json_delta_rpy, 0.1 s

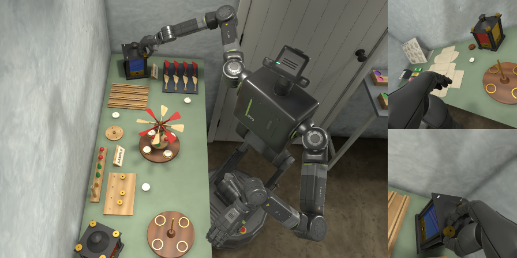R 70 -778 178, 5 -10 -99, 40 -91 11, 20, tips 15 30 124, 23 65 126, 6 65 125, -10 40 66, -21 39 60. L 482 203 287, 0 0 -100, -100 0 0, 96, tips 15 12 123, 21 -106 124, 4 -106 125, -13 -107 122, -28 -104 102. Base. Camera 939 374 1521, -45 -37 -81, -74 67 10

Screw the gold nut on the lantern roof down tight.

{"right": {"position": {"x": 0.1, "y": 0.2, "z": -0.4}, "rotation": {"roll": 0.0, "pitch": 0.2, "yaw": -8.7}, "grip": 0.01, "thumb": {"thumb_x": 0.9, "thumb_y": 8.1, "thumb_z": -4.5}, "index": {"index_x": -0.5, "index_y": -4.2, "index_z": -2.0}, "middle": {"middle_x": -0.5, "middle_y": -4.2, "middle_z": -2.2}}, "left": {"position": {"x": 0.3, "y": -0.1, "z": -0.1}}}
